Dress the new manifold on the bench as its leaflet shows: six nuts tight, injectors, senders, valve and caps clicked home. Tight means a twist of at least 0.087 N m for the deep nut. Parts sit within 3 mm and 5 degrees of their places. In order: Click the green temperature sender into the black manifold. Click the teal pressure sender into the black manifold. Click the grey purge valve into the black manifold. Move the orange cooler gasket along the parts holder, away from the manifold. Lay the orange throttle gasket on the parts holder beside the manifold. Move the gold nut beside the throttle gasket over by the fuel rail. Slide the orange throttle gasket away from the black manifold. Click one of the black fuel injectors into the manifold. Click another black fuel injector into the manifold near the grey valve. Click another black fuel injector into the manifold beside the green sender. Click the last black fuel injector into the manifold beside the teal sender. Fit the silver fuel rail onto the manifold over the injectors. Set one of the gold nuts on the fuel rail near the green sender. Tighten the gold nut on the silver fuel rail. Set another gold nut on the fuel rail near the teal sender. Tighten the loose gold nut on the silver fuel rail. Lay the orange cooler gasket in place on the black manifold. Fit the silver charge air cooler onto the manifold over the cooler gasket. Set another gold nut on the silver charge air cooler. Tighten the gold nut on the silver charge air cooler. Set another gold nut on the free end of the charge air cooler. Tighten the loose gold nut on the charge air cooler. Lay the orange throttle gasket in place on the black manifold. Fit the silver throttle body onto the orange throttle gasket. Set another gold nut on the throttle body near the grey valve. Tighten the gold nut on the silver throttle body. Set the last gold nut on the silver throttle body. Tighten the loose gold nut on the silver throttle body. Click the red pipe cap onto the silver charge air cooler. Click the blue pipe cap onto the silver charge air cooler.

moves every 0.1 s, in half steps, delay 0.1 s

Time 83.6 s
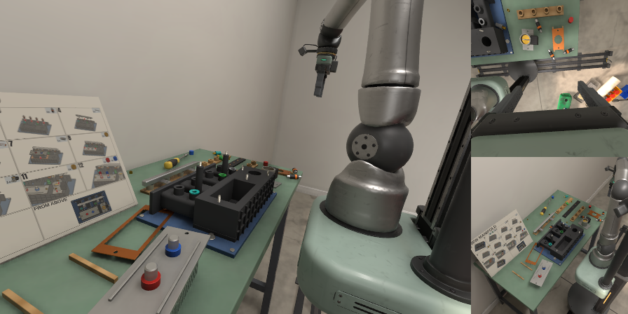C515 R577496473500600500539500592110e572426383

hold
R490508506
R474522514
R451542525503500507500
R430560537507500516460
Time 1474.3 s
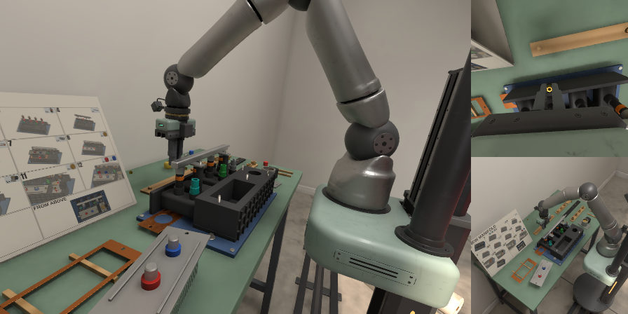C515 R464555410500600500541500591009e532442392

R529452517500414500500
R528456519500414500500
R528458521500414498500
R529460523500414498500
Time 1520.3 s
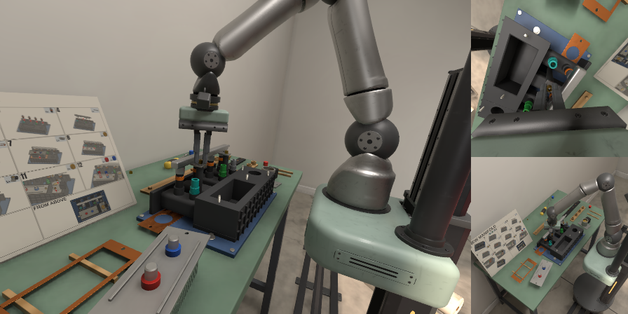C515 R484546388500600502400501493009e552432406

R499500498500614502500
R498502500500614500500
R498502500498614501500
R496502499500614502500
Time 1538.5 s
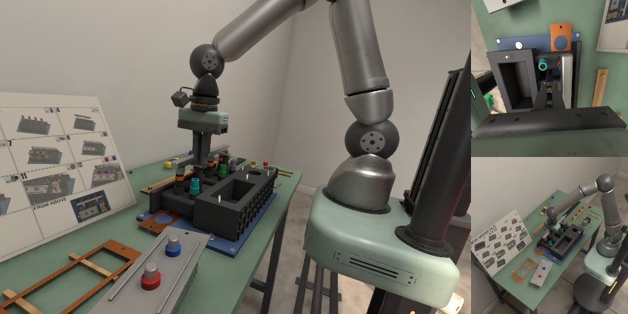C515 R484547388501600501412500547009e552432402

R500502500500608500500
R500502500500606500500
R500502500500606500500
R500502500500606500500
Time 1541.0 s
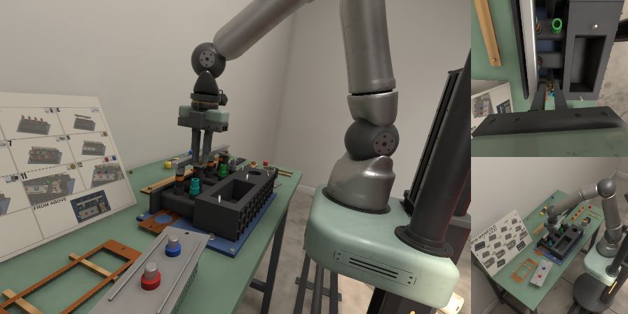C515 R483544388500600499595500469015e554430390

R439466445500502500540
R431486418500502500540
R437504401500504500540
R445522393500504500539
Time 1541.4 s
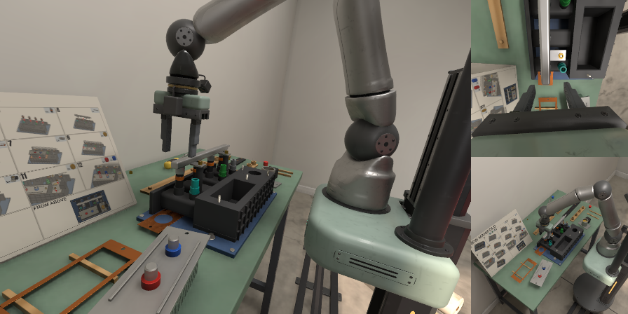C515 R471539374499600499595500468066e549432387

R449534392500504500500
R456542391500504500500
R459548394500504500500e439548453
R458554398500504500500e440554451
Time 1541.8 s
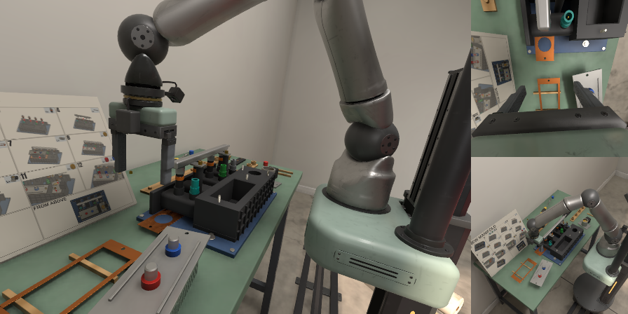C515 R460547350500600500594500465094e535441377

R457562404500506502500e441562445
R455570409
R459574423500504502500
R471566448
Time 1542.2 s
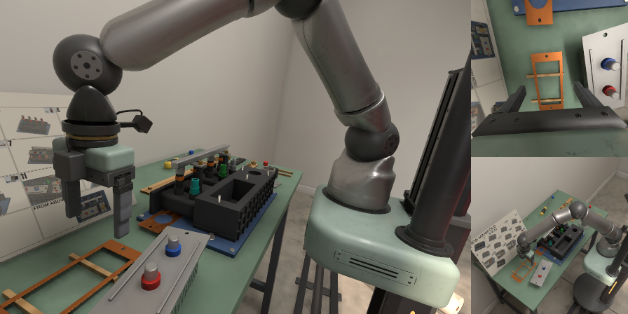C515 R451561329500600500592500462094e522455365

R484550474
R494526492
R498508500500500500500
R500500502
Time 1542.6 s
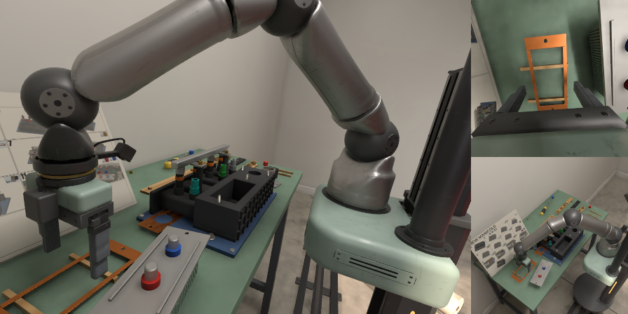C515 R448570324500600500592500461094e516464359

hold
hold
hold
R500512500
R500526500500498500500
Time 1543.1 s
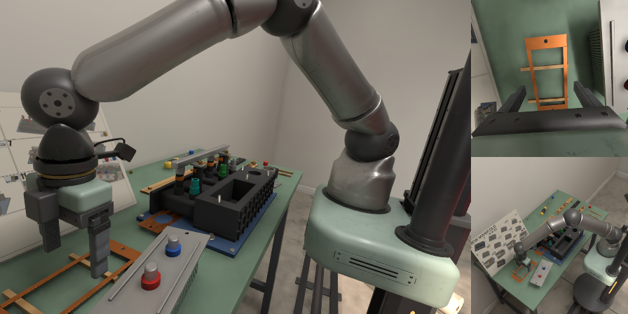C515 R448570324500600500592500461094e516464359

R500532500
R502532500
R502528500
R500524500
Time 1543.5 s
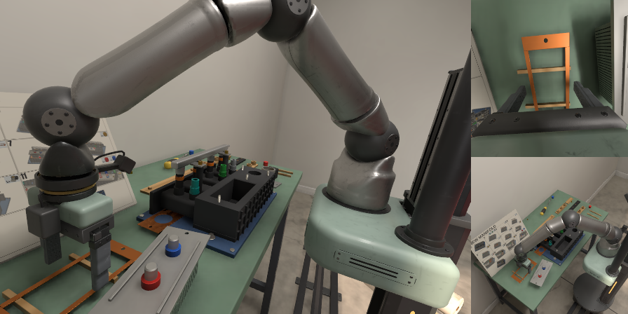C515 R448576324500600500592500462094e514467358

R500514500
hold
hold
R500500500500500500495
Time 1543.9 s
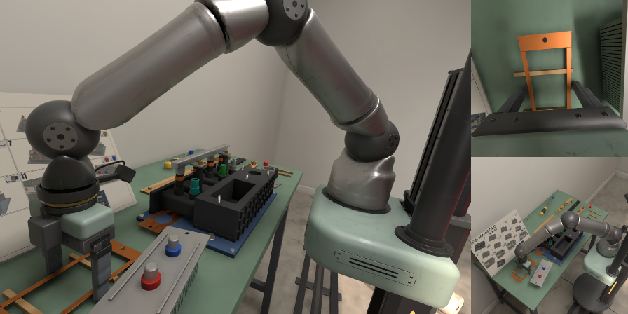C515 R448579324500600500592500462094e514469358

hold
R500500500500500500495
hold
R500500500500500500495
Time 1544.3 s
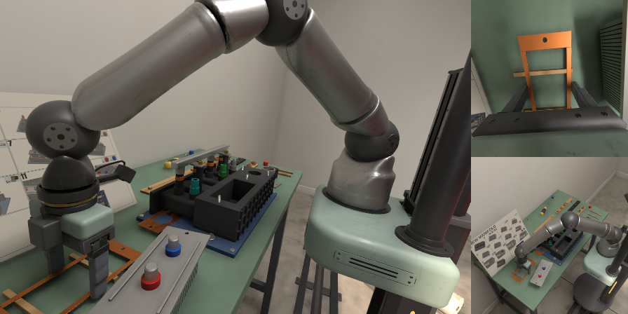C515 R448579324500600500592500462084e514469358

hold
R500500500500500500495
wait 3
R494472499
R490442498
R491410502
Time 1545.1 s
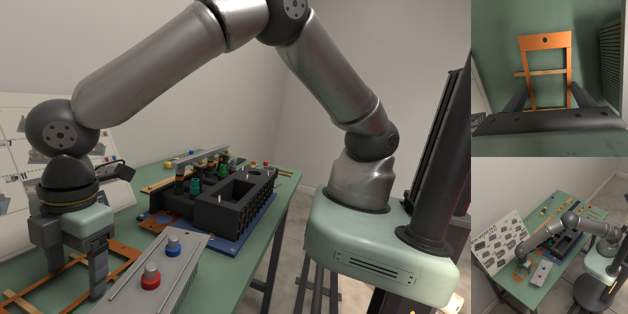C515 R447577324500600500592500462083e514468358

R495388511
R507378524
R520382538e544436541
R533392551
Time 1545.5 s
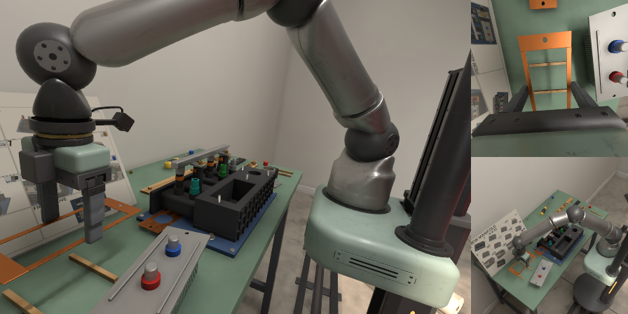C515 R447554326500600500592500462083e521457362

R543402561
R555414570
R563428581
R570444588500502500500
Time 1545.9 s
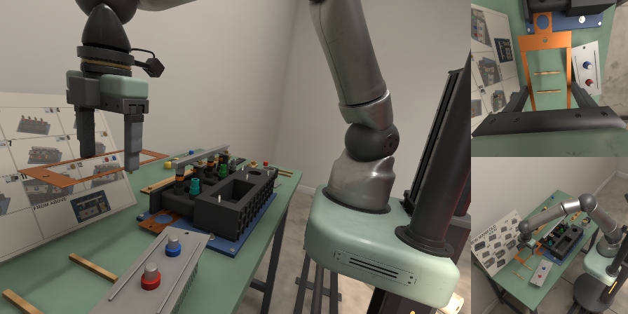C515 R456533339500600500592500462083e534442373

R576460590
R581482593
R583502593
R584522589
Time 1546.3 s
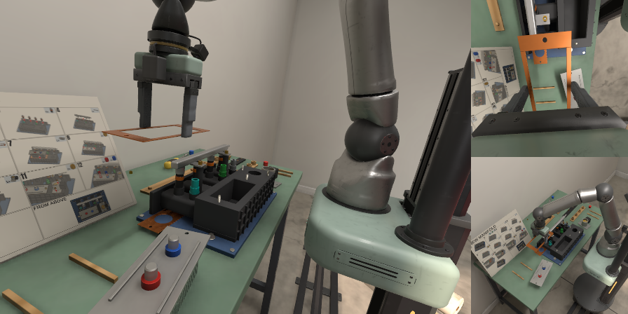C515 R472524359499600500592501461083e553431383

R586538582
R584556571
R580572562
R573586548
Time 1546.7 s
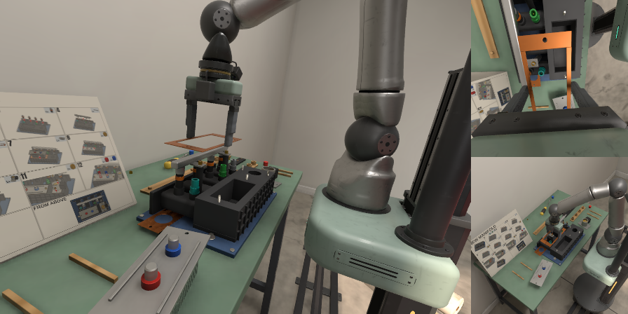C515 R491532377499600500592501461083e568426388

R564592533
R547578519
R529554509
R514526503
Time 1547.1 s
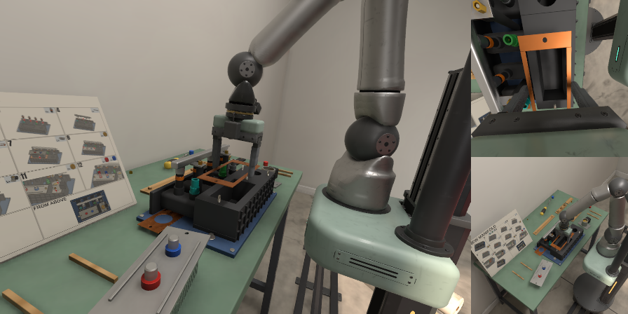C515 R505550385499600500592500461083e568426390

hold
R500500500
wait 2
R499506498
R499516498500502500500
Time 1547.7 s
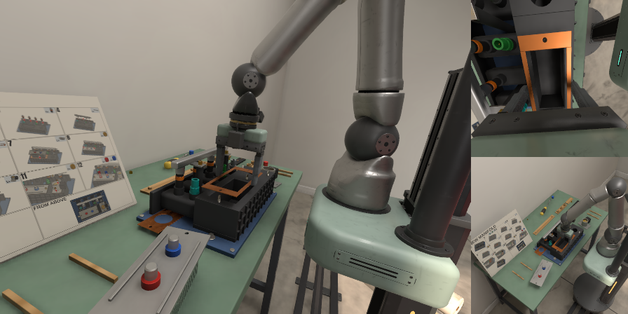C515 R507554385500600500592500461083e566427389

R499520498
R500518500
R500518500
R500520500
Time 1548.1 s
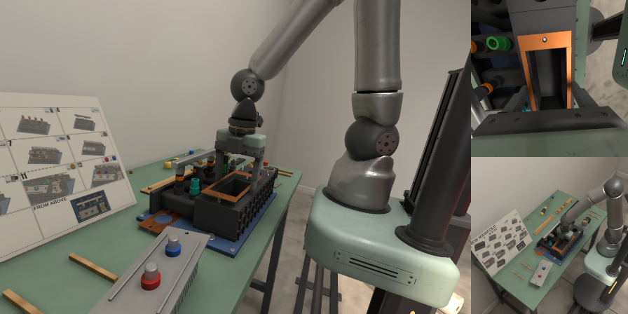C515 R506557385500600500592500460083e563428389

hold
R500502500
hold
hold
R500500500500500500510
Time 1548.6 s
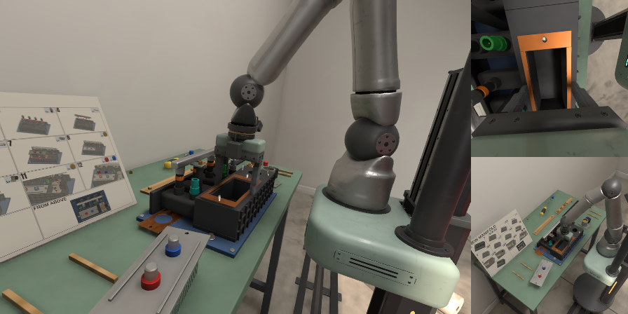C515 R507560385500600500592500460083e560428389

R500500500500500500507
hold
hold
hold
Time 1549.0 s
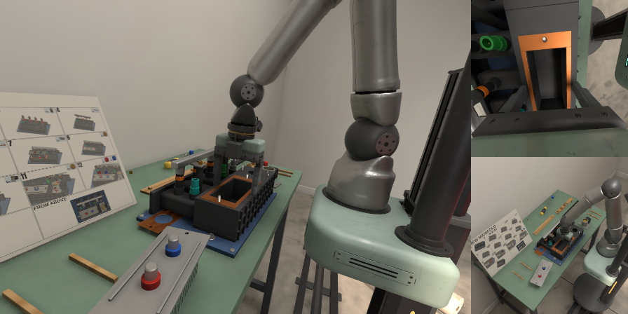C515 R506560385500600500592500460090e560428389

hold
R494474499
R486446497
R477416493
R467396490
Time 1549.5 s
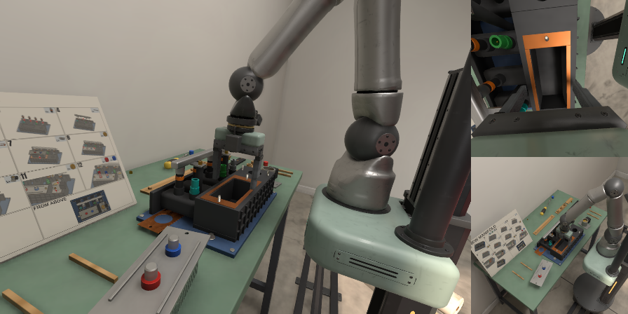C515 R505554384500600500592500460090e565427389

R465386484
R466384480500500500504
R465384473500498500500
R465386467500496500500
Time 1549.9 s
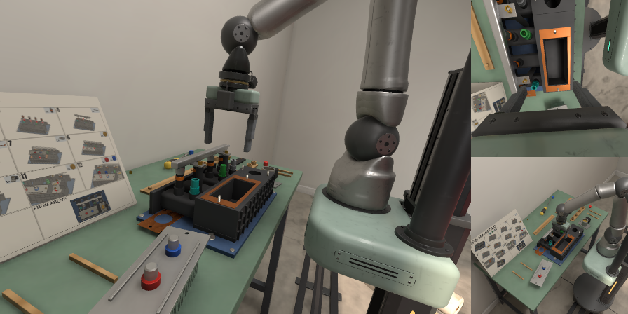C515 R498530381499600500592501460094e576425390

R462390460500496498500
R462392452500494498500
R462396444500494500500
R461402438500494500500
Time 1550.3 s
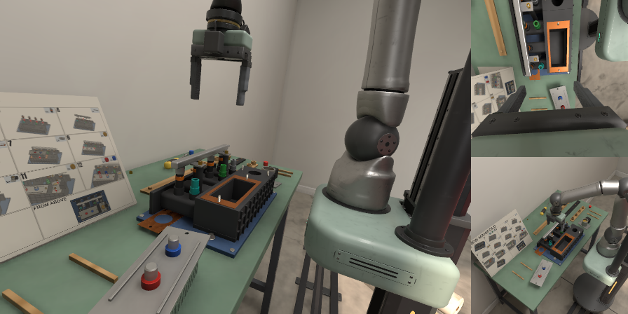C515 R490505373500600500593500463094e577425389

R458412424498494500500
R456422414498494500500
R460444400500494500500
R462470390500494500500
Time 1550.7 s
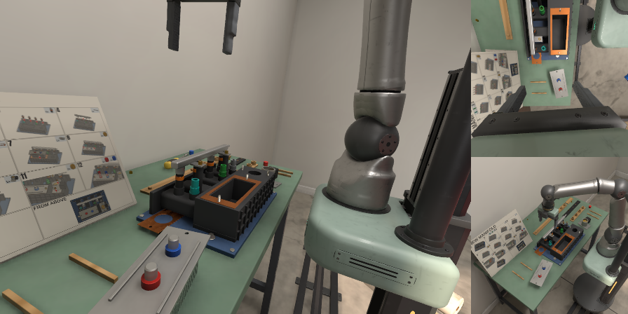C515 R482485357500600500595500468094e568427386

R467508387500494498500
R474546393500494498500
R482578410500494500500
R490598428500494502500
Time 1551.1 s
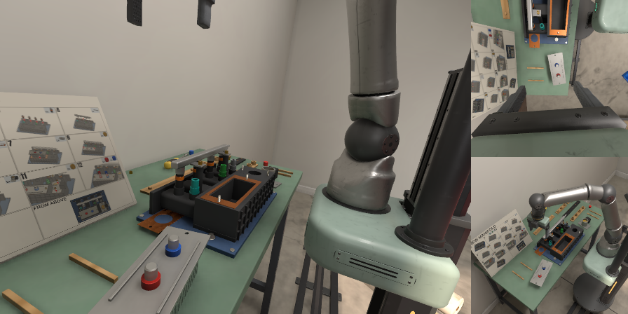C515 R475485334501600500596499472094e553432377

R498612446498494501500
R504618458498492500500
R509620471500492500500
R511620478500494500500
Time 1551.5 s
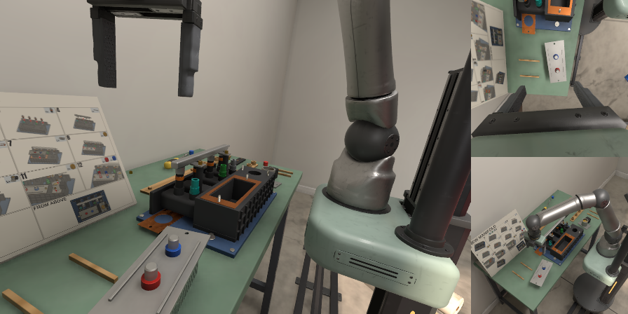C515 R474509321501600500597499477094e547436372

R513620487500496500500
R515622495
R520618501
R523610505
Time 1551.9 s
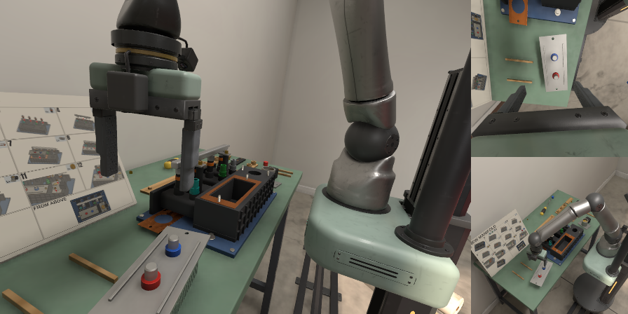C515 R477536318501600501598499480094e541439368

R519586508
R514560509
R509530506
R502508500500498500500
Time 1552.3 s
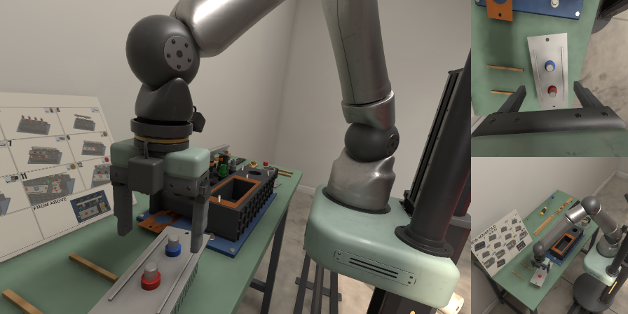C515 R481555319501600501598499480094e537443365

hold
hold
R502512500498500501500
R504526501
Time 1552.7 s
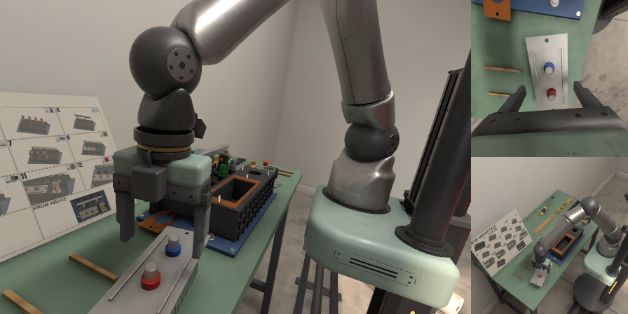C515 R481556319501600501598499481094e537443364

R504534501
R500534500
R500530500
R500524500
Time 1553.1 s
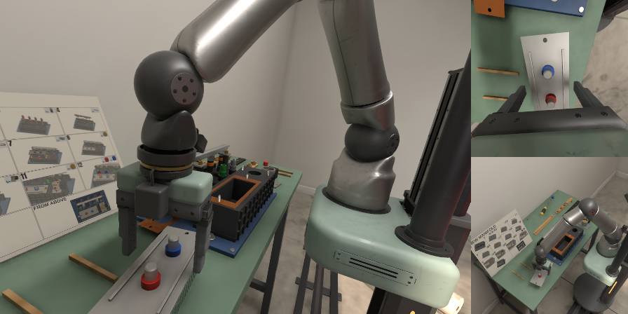C515 R482563319500600500598500481094e535445363

R502514500
R500504500
hold
R500500500500500502460
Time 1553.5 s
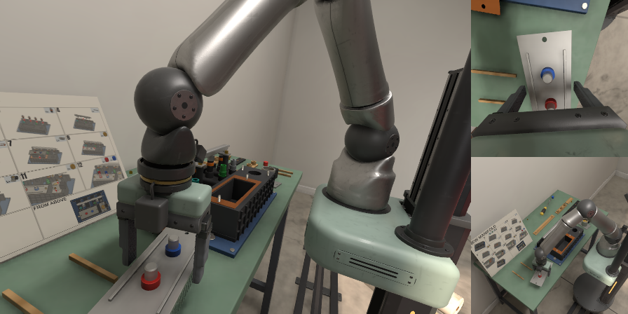C515 R482566319500600500598500481094e533446362

R500500500500500502460
R500500500500500500460
R500500500500500500490
R500500500500500500490
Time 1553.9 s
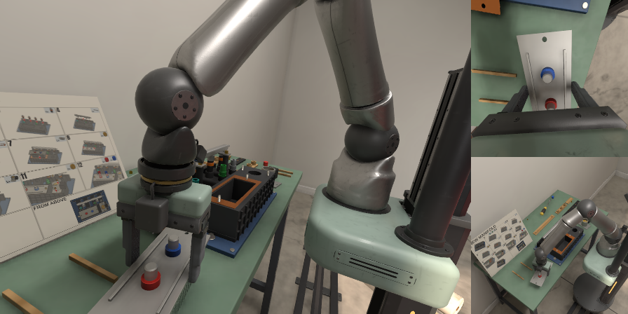C515 R482566319500600499598500481084e533446362

R500500500500500500490
hold
hold
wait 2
R493478496
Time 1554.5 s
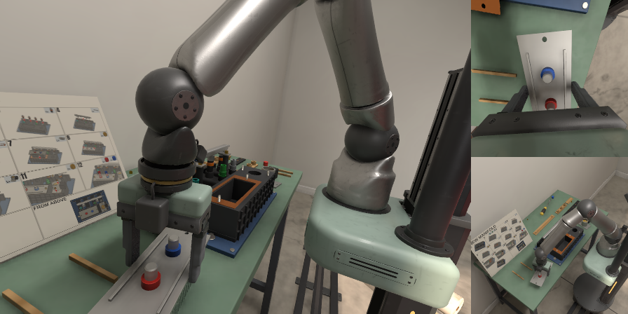C515 R482566319500600499598500481084e533446362

R485452494
R474420498
R471398510
R478394534500504500500
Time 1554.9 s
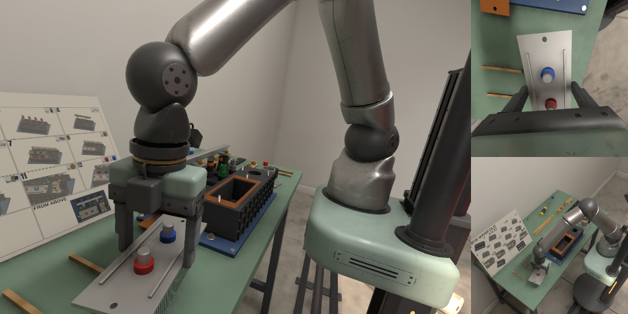C515 R479558319500600500598500481084e536444364

R489406555500508500500
R499420574500510500500
R507430586500512502500
R515442594500512502500
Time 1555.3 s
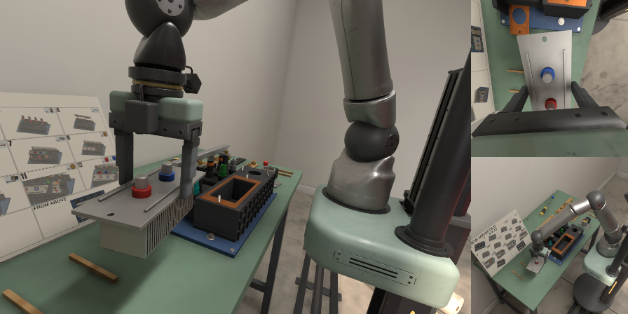C515 R476538330500600500597500476084e544437372

R522452598500510500500
R528462601500510498500
R532470602500510500500
R538480599500510500500
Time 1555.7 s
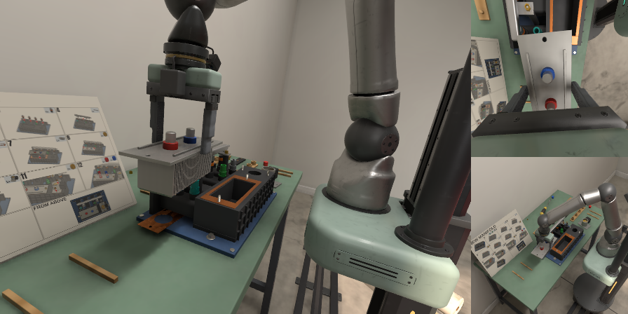C515 R480528351500600499595500468084e556430382

R545490597500508500500
R554504593500506500500
R562518586500506500500
R568534569
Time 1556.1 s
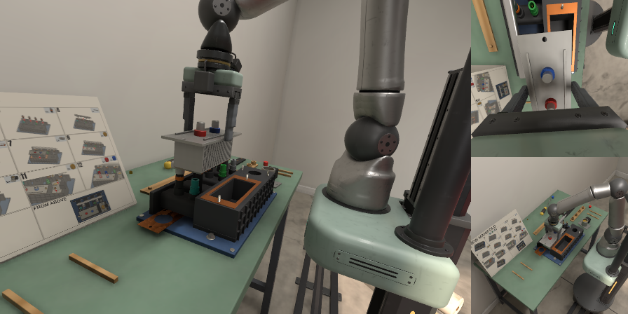C515 R490526373499600499593500462084e570426388

R570546551500502498500
R559544530
R540534513
R518516502
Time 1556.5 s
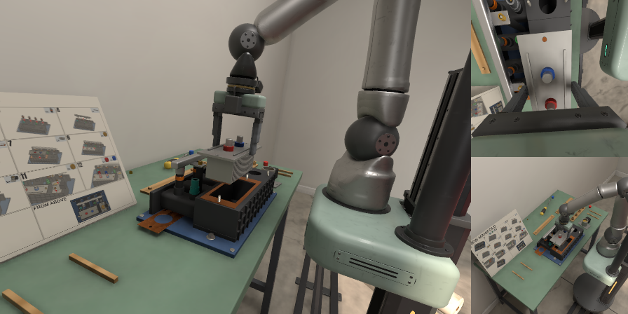C515 R504536384500600499592500460084e578425391

hold
R500494500
hold
hold
hold
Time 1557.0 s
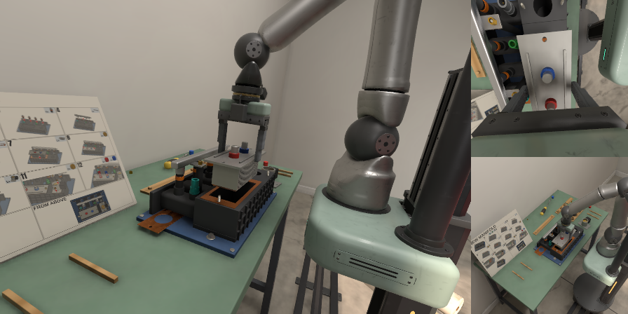C515 R507539385500600499592500460084e578425391

R500504500
R500512500
R500518500502500500500
R500522500
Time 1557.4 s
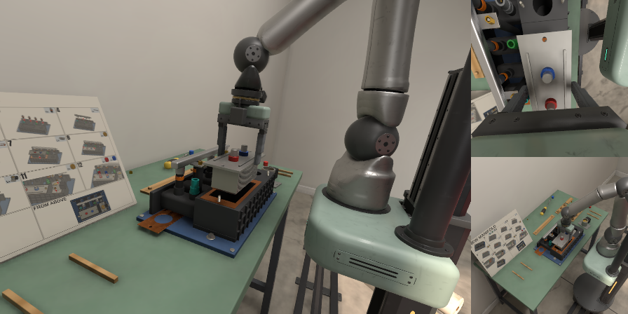C515 R506541385500600499592500460084e577425391

R500524500
R500526500
R500532500
R500538500
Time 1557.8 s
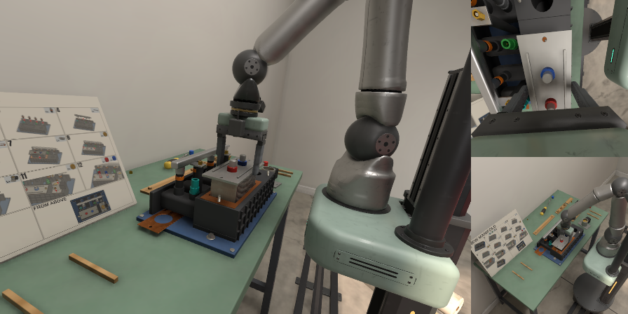C515 R506548385500600500592500460084e572426390

R502534500
R502524500
R500518500
R500516500
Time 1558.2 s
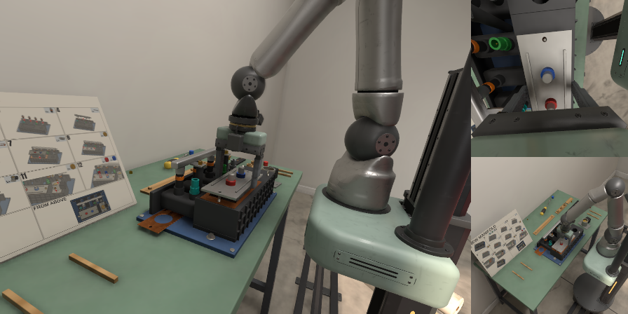C515 R507556385500600500592500460084e565427389

R500514500
R500510500
hold
R500498500
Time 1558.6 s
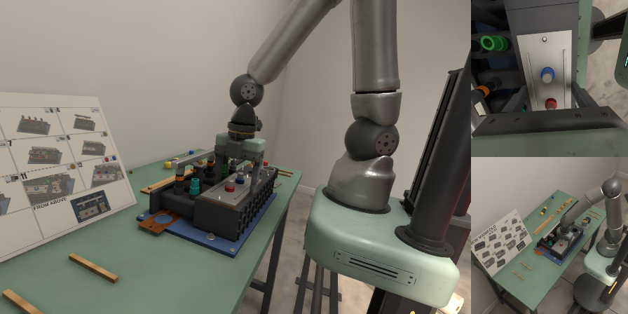C515 R506559385500600499592500460084e561428389

R500498500500500502500
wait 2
R500502500500500502510
R500502500500500502506
hold
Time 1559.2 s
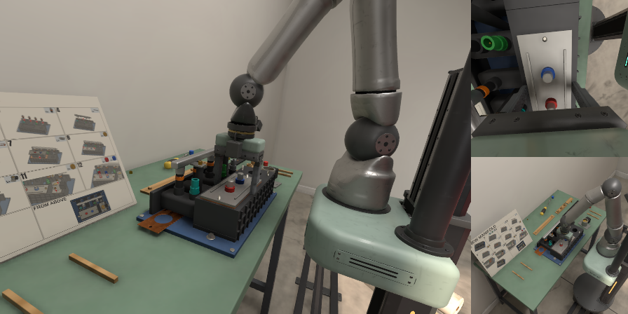C515 R506559385500600499592500460094e560428389

hold
hold
hold
R496476499
R490446500
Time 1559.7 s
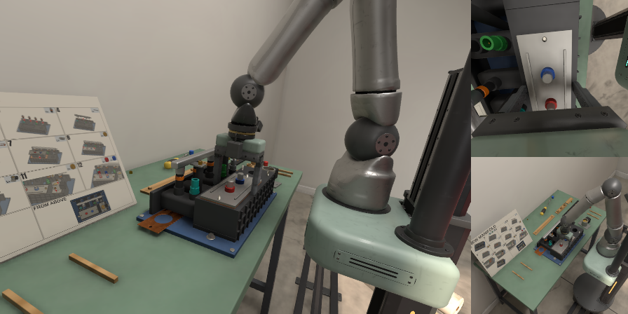C515 R506560385499600499592500460090e561428389

R481416502
R468396505
R465384508
R466382513
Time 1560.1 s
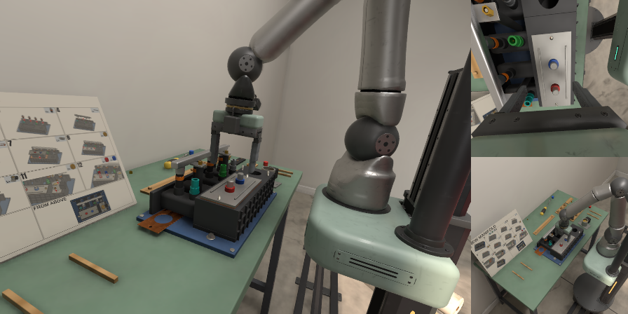C515 R502543385499600499592501460090e572426390

R467380517500498498500
R466380521500496498460
R467382527500492500460
R469384534500488500460
